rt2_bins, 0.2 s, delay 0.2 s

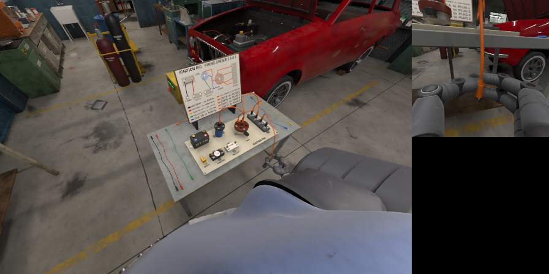R 413 -764 725, 98 -14 -12, -15 -99 -2, 6, tips 0 -15 157, 15 13 159, -15 14 160. Base. Camera 118 -42 1723, 56 -26 -79, -43 -90 -1

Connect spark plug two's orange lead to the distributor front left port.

0 135 145 169 130 131 134 255 128 128 128 128 128 128 128 128 128 128 128 128
